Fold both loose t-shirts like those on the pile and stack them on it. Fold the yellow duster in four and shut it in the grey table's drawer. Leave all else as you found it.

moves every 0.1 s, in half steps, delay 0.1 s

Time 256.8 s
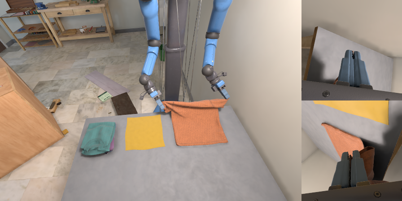C548 R508689402550564442496569572007e498620507 L620684416558561445504431428002e608618519

R500536506 L498544507
R500538503 L498546504499500499500
R499534499 L500544500
R500530494499500499500 L500542494
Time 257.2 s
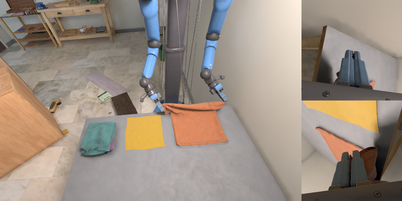C548 R508697402550564442496569572007e498621504 L620694416558560445504430428002e608620515

R501526489497500500500 L499538490499500501500
R499524487 L501536486
R499524484 L501534483
R500522479 L501530477500500500500
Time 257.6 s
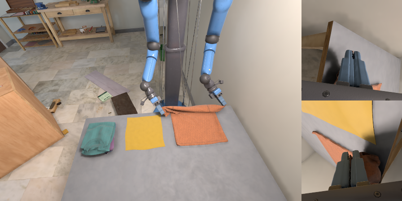C548 R508703399550563441496570571007e496623499 L620702413558560444504430429002e605622509

R503520476 L501524475
R503516479 L501518475
R501510483 L501512480
L501504489
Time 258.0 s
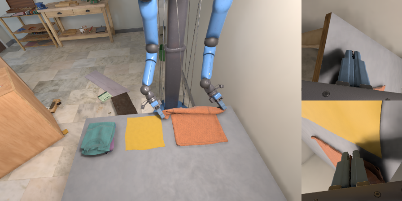C548 R509707395550563441496570571007e494624494 L621706408558560444504430429002e602624503

hold
R500498500
hold
hold
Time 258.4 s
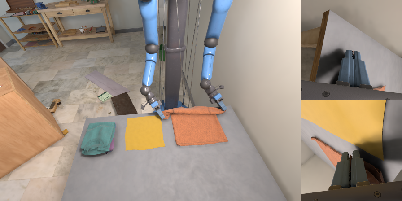C548 R509706394550563441496570571007e494624493 L621706408558560444504430429002e602624503

hold
hold
R500488500499500499525 L500492500500500500524
R499476501 L500484500
R499482501 L500486500
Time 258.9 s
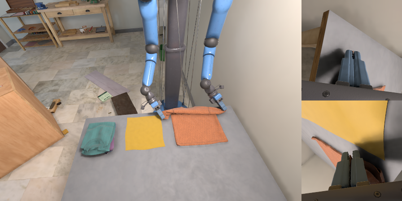C548 R509705394551562440496571571007e494624495 L621705408558560444504430429002e603624504

hold
hold
L500500500
hold
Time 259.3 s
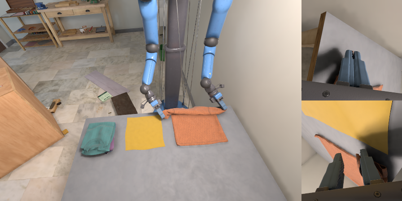C548 R508703394551562440496571571032e494624495 L621704408558560444504430429012e603624504

hold
hold
hold
hold
